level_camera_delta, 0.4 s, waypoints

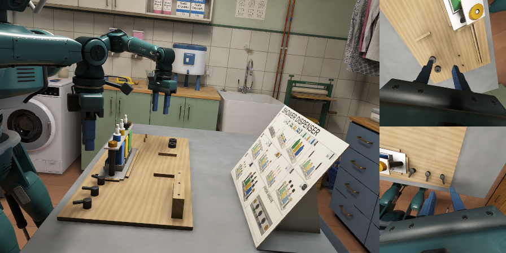R -215 243 671, 0 100 -1, 44 -1 -90, 35. L -92 256 1166, -1 100 -1, -79 0 61, 47. Base. Camera 426, 3 26 97, 99 -10 0

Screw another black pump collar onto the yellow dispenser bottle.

R500500500 L547584555502437500500 B500500500
